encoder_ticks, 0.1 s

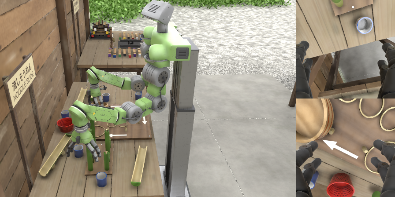R joints -4 -26 74 64 119 149 1, 453 -172 125, 0 0 -100, -52 85 0, 100, tips 18 -58 147, 18 58 147, -18 58 146, -18 -58 147. L joints 35 -1 76 44 75 -165 23, 453 458 208, 0 0 -100, -95 30 0, 126, tips 18 74 147, 18 -74 147, -18 -74 147, -18 74 147. Torso joints 679. Base. Camera 253 1528 1086, -9 -88 -47, -100 8 3
2005,1758,2895,2779,3401,3746,2060,100,18,-58,147,18,58,147,-18,58,146,-18,-58,147,2446,2031,2913,2548,2905,171,2305,126,18,74,147,18,-74,147,-18,-74,147,-18,74,147,679,0,0,2048

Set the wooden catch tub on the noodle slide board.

2027,1745,2899,2792,3413,3742,2044,104,18,-61,147,18,61,147,-18,61,146,-18,-61,147,2446,2031,2913,2549,2905,170,2306,126,18,74,147,18,-74,147,-18,-74,147,-18,74,147,679,0,0,2048
